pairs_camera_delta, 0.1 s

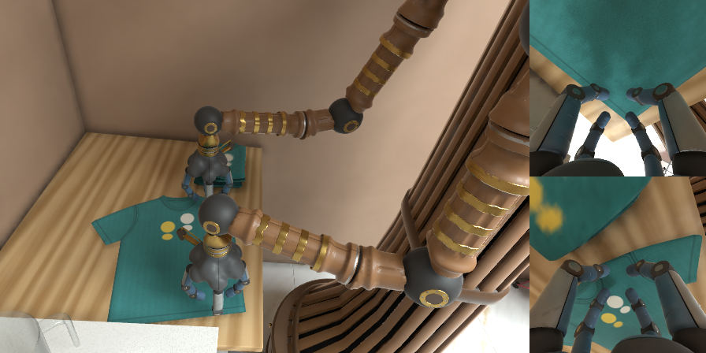R -187 63 1123, -12 77 63, 18 64 -75, 49, tips 0 -35 179, 35 0 179, 0 35 179, -35 0 179. L -124 292 857, -12 77 63, -18 -64 75, 49, tips 0 35 179, 34 0 179, 0 -34 179, -35 0 178. Camera 827, 12 -77 -63

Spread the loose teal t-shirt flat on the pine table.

R: position x=-2 y=+8 z=+7 rotation rx=+0.0 ry=-0.1 rz=-0.1 grip=+1 thumb thumb_x=+0 thumb_y=+0 thumb_z=-1 index index_x=+1 index_y=+0 index_z=+0 middle middle_x=+0 middle_y=+1 middle_z=+0 ring ring_x=-1 ring_y=+0 ring_z=+0 | L: position x=-2 y=+8 z=+7 rotation rx=+0.4 ry=-0.6 rz=+0.0 grip=-1 thumb thumb_x=+0 thumb_y=+0 thumb_z=+0 index index_x=+1 index_y=+0 index_z=+0 middle middle_x=+0 middle_y=-1 middle_z=+0 ring ring_x=+0 ring_y=+0 ring_z=+0
